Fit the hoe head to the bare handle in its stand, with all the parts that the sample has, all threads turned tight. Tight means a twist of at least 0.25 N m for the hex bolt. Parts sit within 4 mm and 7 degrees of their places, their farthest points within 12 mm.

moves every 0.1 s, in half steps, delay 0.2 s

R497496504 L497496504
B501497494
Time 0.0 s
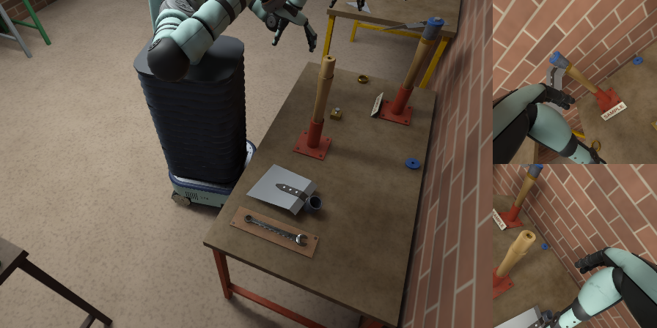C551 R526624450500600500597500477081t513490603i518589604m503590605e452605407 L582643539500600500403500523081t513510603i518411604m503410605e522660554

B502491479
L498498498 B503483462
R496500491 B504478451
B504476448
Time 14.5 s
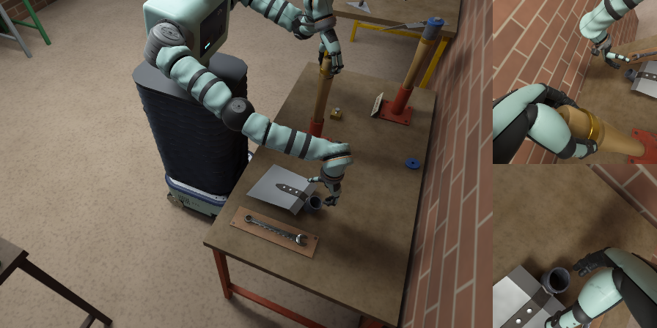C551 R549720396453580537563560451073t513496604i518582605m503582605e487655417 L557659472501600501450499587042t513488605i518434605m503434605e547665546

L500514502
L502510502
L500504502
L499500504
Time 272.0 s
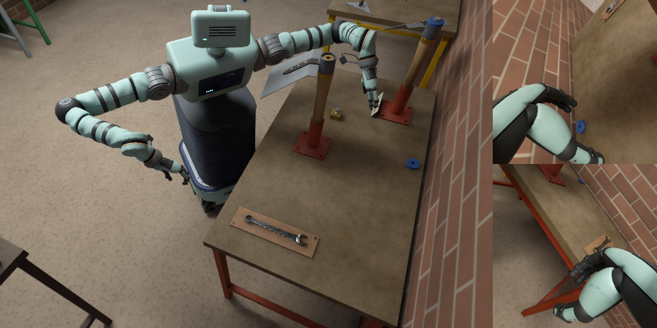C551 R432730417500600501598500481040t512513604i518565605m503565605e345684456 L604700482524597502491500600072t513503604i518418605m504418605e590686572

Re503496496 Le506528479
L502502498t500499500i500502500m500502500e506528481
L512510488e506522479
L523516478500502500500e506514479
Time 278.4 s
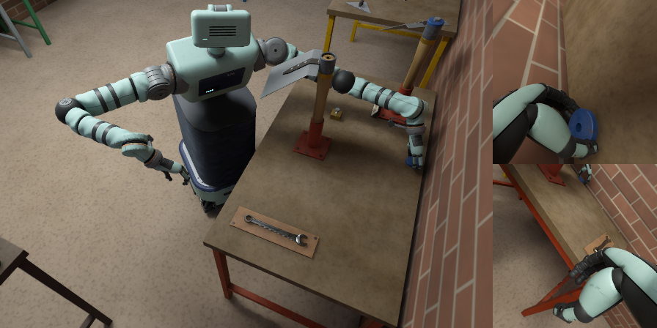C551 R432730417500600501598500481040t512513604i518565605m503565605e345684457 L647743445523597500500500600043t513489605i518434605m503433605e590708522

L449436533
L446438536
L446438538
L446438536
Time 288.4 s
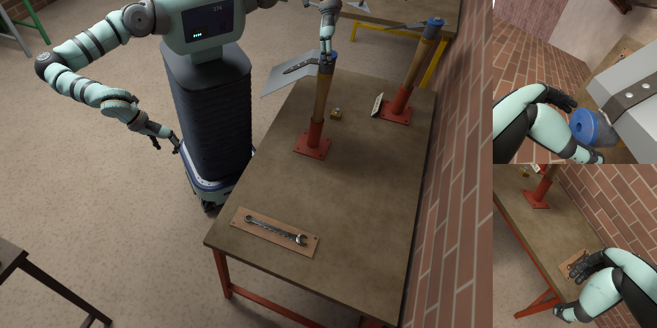C551 R431689417500600501598500481040t512513604i518565605m503565605e348644460 L556646472524597495523500597070t513502605i518420605m503419605e586626558

L510452512502490513500
L515460517501486516500
L519468518500482520500
L519474518502482521500
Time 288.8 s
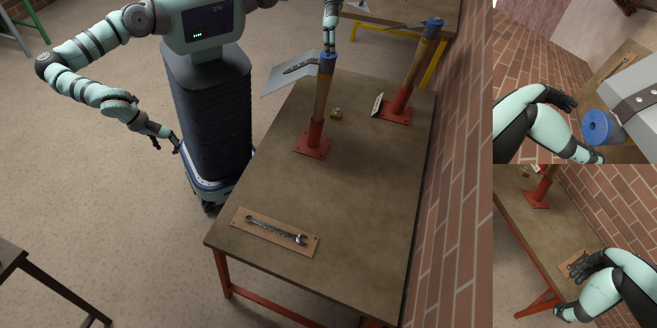C551 R431689417500600501598500481040t512513604i518565605m503565605e348644460 L557639473519598496519500598070t513502605i518420605m503419605e586622558

L517478518502484519500
L512484512501488515500
L508488510500492508500
L505492507501496504500
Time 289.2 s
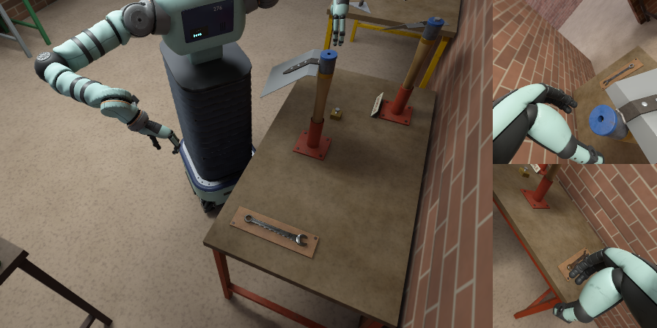C551 R432689417500600501598500481040t512513604i518565605m503565605e348644460 L561633477503600499505501600070t513502605i518420605m503419605e585618565

hold
hold
hold
B501498506
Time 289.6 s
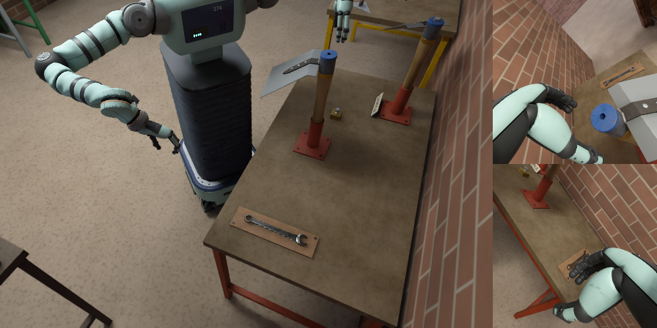C551 R432689417500600501598500481040t512513604i518565605m503565605e348644460 L562632478500600500502500600070t513502605i518420605m503419605e585618565

B502496517
B504493529
B506490540
B507488550
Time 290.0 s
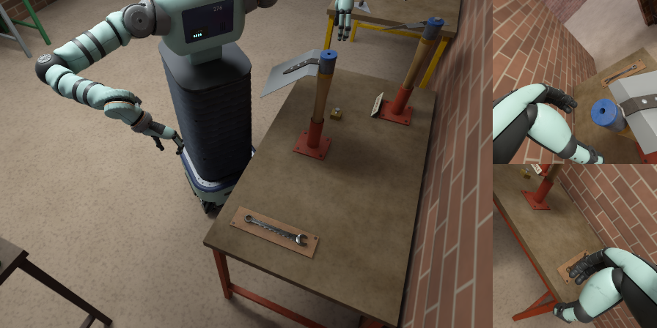C551 R437689415500600501599500486040t512513604i518565605m503565605e352644454 L564632483500600500497500600070t513502605i518420605m503419605e583618570

B508486559
B510484565
B511483571
B511482574
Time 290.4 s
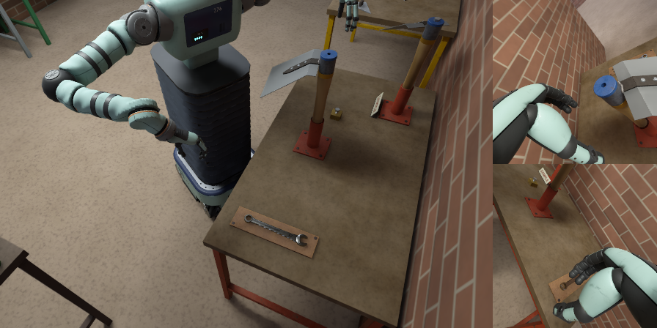C551 R458689409500600501600500503040t512513604i518565605m503565605e367644432 L571632498500600500480500598070t513502605i518420605m503419605e574618588

B511482575
B511482573
B510483571
B509484566
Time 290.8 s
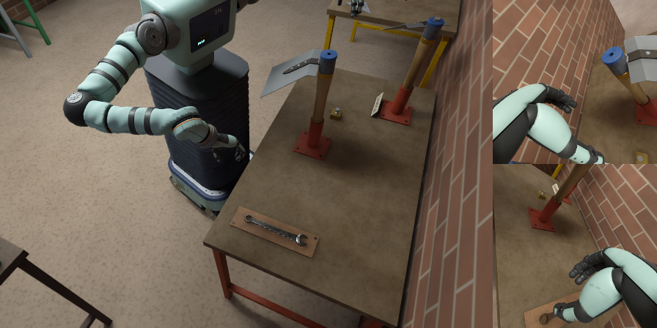C551 R486689407500600501596500526040t512513604i518565605m503565605e392644409 L576632519500600500458500591070t513502605i518420605m503419605e558618607

B509486559
B508488552
B506490542
B504492531
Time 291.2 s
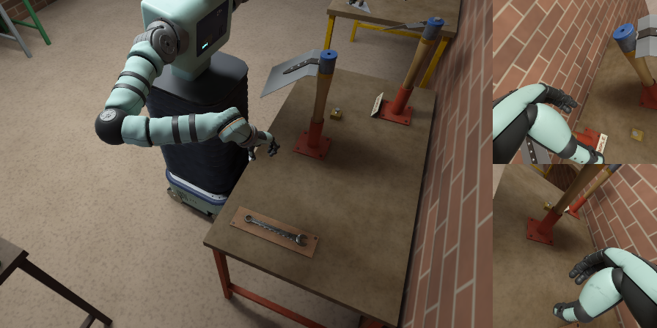C551 R509689410500600501590500544040t512513604i518565605m503565605e416644394 L576632537500600500441500581070t513502605i518420605m503419605e542618621

B502495519
B501498508
hold
hold
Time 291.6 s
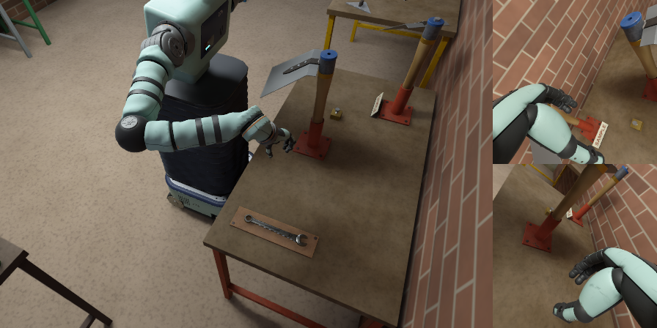C551 R517689412500600501587500550040t512513604i518565605m503565605e425644390 L575632543500600500436500577070t513502605i518420605m503419605e536618625

hold
hold
hold
hold
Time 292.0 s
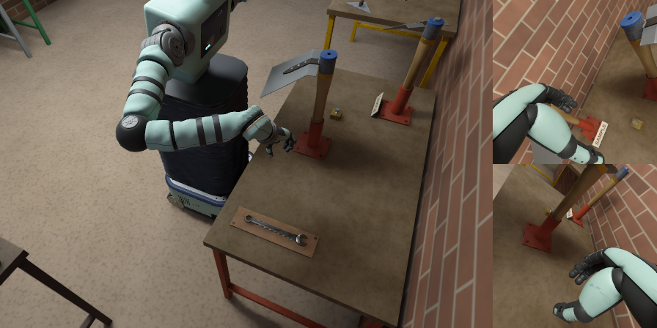C551 R517689412500600501587500550040t512513604i518565605m503565605e425644390 L576632543500600500436500577070t513502605i518420605m503419605e536618624

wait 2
Lt500501500i499498500m500505499
Lt500503500i498495500m500523493
Lt500506499i496493499m501536478
Lt500507498i496494498m502534465
